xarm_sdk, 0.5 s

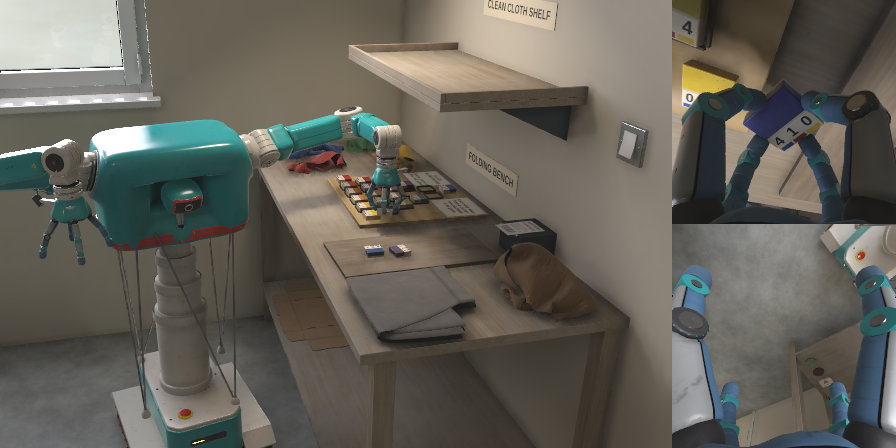R 419 -317 956, 0 1 -100, 0 100 1, 126, tips 0 -73 123, 72 0 123, 0 72 123, -72 0 123. L 308 562 875, 1 0 -100, 59 80 1, 41, tips 0 27 122, 28 0 123, 0 -27 123, -27 0 123. Base. Camera 1997 -448 1623, -83 41 -38, 44 90 1
right.set_servo_cartesian([419.0, -317.3, 956.0, 179.4, 0.1, 180.0])
right.set_gripper_position(850)
right.move_thumb(0.0, -72.6, 123.2)
right.move_index(72.4, 0.0, 123.3)
right.move_middle(0.0, 72.4, 123.3)
right.move_ring(-72.4, 0.0, 123.3)
left.set_servo_cartesian([308.0, 562.2, 874.6, 179.7, 0.5, 143.6])
left.set_gripper_position(277)
left.move_thumb(0.0, 27.0, 122.4)
left.move_index(27.5, 0.0, 122.8)
left.move_middle(0.0, -27.4, 122.8)
left.move_ring(-26.9, 0.0, 122.7)
base.move(0.0, 0.0, 0.0)

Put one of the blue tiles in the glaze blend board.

right.set_servo_cartesian([419.1, -317.3, 956.2, 179.4, 0.2, 180.0])
left.set_servo_cartesian([234.2, 661.2, 875.0, 179.7, -0.1, 121.1])
left.set_gripper_position(180)
left.move_thumb(0.0, 17.3, 118.9)
left.move_index(12.5, 0.0, 117.3)
left.move_middle(0.0, -12.4, 117.3)
left.move_ring(-11.9, 0.0, 117.2)
